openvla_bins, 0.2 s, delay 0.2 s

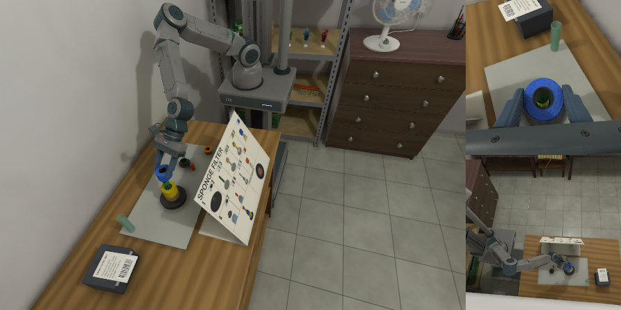R -246 56 852, -32 92 20, -83 -38 41, 50. Base. Camera 824, -9 -66 -75

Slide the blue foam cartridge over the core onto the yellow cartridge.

128 128 128 128 128 128 116 128 128 128
